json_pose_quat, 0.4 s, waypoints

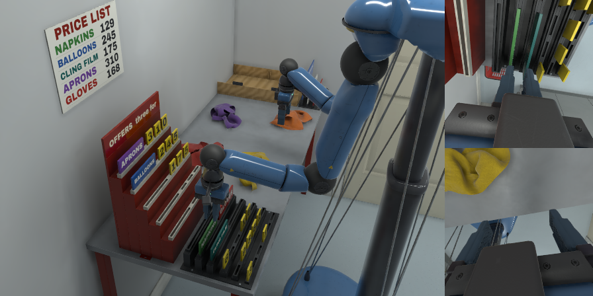R 371 -342 212, 0 0 -100, 0 -100 0, 94. L 445 325 181, 2 0 -100, -100 0 -2, 18. Base. Camera 66 1286 1097, 28 -79 -54, -94 -34 1
{"right": {"position": [0.371, -0.342, 0.212], "rotation": [0.000, -1.000, 0.000, -0.001], "gripper": 0.094}, "left": {"position": [0.445, 0.325, 0.181], "rotation": [0.007, -0.707, 0.707, -0.007], "gripper": 0.018}, "base": [0.000, 0.000, 0.000]}

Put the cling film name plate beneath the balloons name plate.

{"left": {"position": [0.422, 0.340, 0.111], "rotation": [0.001, -0.707, 0.707, -0.001]}}
